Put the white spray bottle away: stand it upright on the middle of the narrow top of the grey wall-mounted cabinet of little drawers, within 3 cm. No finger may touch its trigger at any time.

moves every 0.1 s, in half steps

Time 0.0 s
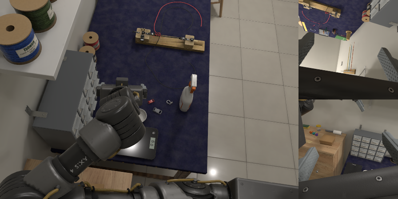C563 R631657340401507489487466593110e727700315 L493669351497573568400497499110e453627261

hold
L502504502499498496500
L501510506498496489500e496506499
L502520513497494481500e494512497
L501530518495490471500e487530506
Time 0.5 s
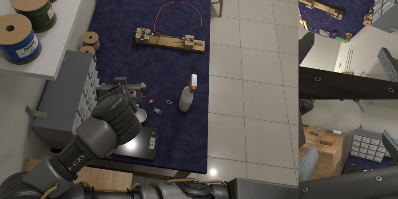C563 R632657340401507489487466593110e727700315 L493672353502574567400507496110e452628261

L504546523493482460500
L509560528491478451500
L515568529489474449500
L519572530487470449500
L526574525487468451500
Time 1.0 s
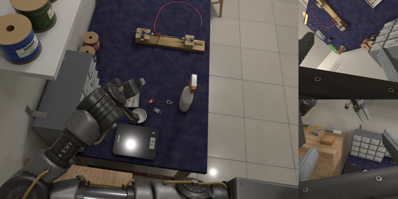C563 R631657340401507489487466593110e727700315 L496689360521576562417547471110e446644268

L530576522485466450500
L535578519484466452500
L537582519484464454500
L541584518486464455500
L546584517486464457500
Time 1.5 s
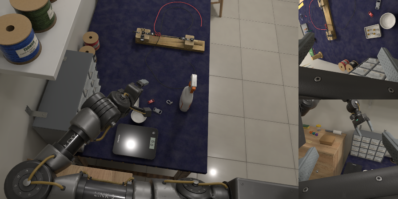C563 R631657340401507489487466593110e727700315 L506710365534572560457569441110e445653274

L548584515485464459500
L552584516483462458500
L554586516483460458500
L556586515485460461500
L558586515485460463500
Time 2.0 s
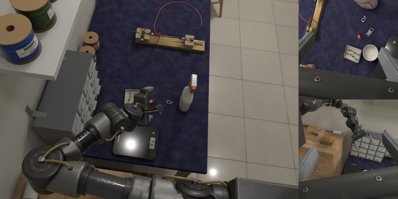C563 R631657340401507489487466593110e727700315 L521733370538568562507565425110e446668286

L560586515485460463500
L562586518486460465500
L564586518486460467500
L566584518486460467500
L568584519486458467500
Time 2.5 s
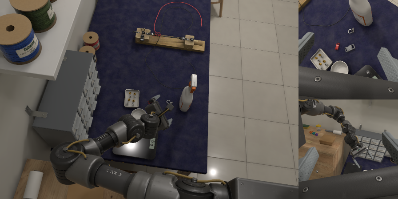C563 R631657340401507489487466593110e727700315 L537756374536565567554544428110e454694297

L569584521487456469500
L569582523487456471500e569612523
L571582525487456471500e580610519
L572580528489456472500e589606513
L568574527489458473500
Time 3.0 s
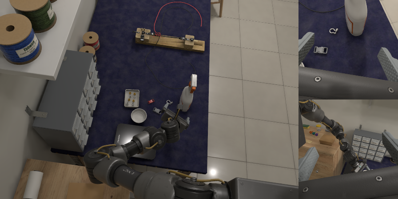C563 R631657340401507489487466593110e727700315 L556778381526565571587517453110e474723302

L562566526490462476500
L553556522493466480500
L545546521495472485500
L532532516496478489500
L520520512497486493500
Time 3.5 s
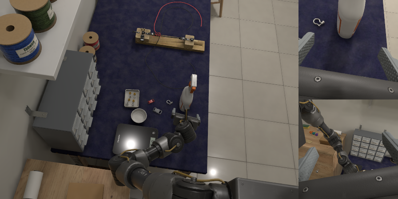C563 R632657340401507489487466593110e727700315 L568790386517567573597501477110e494740303

L511510506498492498500
hold
L500500500500500500500
hold
hold
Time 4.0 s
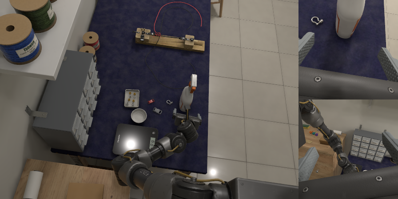C563 R631657340401507489487466593110e727700315 L569791386516567573598500479110e497741303

L500502508
L504508523502498500500
L506512544504496499500
L511518561506494499495e539504532
L511520573506492499500
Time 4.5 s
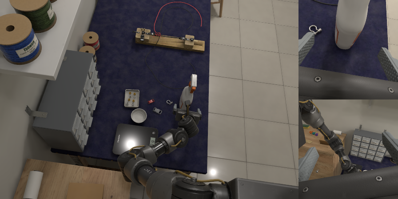C563 R631657340401507489487466593110e727700315 L571794397514564575598500482107e502742307

L512522576504492499485
L510520569504494499500
L507516560504496499495
L505512548
L504508533
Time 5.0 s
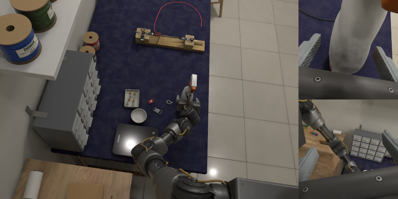C563 R632657340401507489487466593110e727700315 L573799413511562578599500486090e515742315

L502506523500498500500
L501504514
L500502508
L500500502502500500497
L500500500502500500497
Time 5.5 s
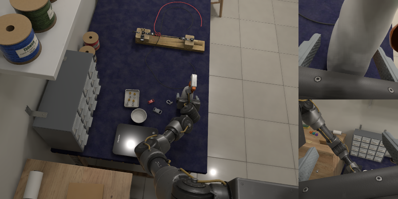C563 R632657340401507489487466593110e727700315 L573800416510561578599500487090e519742317

hold
L500498500500500500460
L500498500500500500460
L500500500500500500460
L500500500500500500460
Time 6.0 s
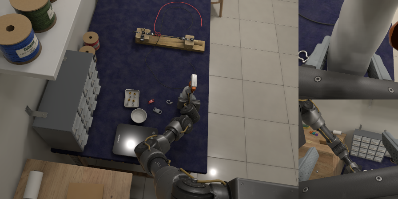C563 R632657340401507489487466593110e727700315 L573800416510561578599500487056e519742317

L500500500500500500490
L500500500500500500490
L500500500500500500490
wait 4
L498490500
L496476499500498500500
L488450500500496500500e473488505
L478430500500492498500e462484505
L460410497502488498500
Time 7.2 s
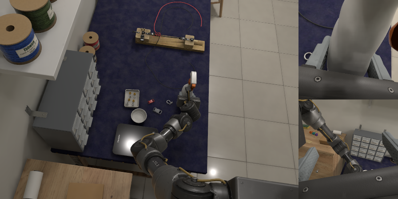C563 R632657340401507489487466593110e727700315 L570792416508562578599500490056e514740318

L446402494502484500500
L436402494502480500500
L432406495502478498500
L426408494502478498500
L422412492502478500500
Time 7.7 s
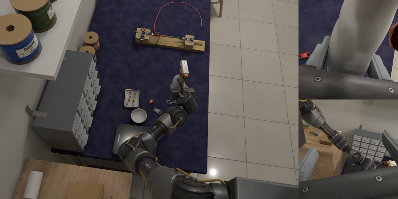C563 R631657340401507489487466593110e727700315 L554769414495562578600499507056e502737315

L421416489502478500500
L418416491502476500500
L414420490502476500500
L415422488502476500500
L413424488502478500500
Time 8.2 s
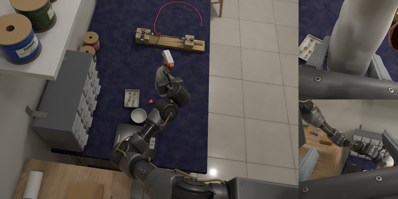C563 R631657340401507489487466593110e727700315 L532749412479562575596500528056e496736312

L409426487502478500500
L407430485502478502500
L407430485502476502500
L405432484502476500500
L403436484502478500500
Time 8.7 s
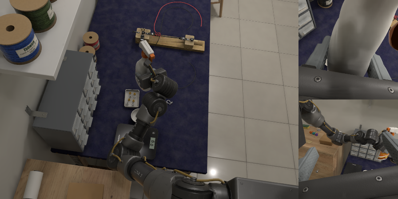C563 R631657340401507489487466593110e727700315 L508733408464562569589500546056e494735311

L402440482502478500500
L400440481502478502500
L400444481502478502500
L398448481502478500500
L394450480502478500500
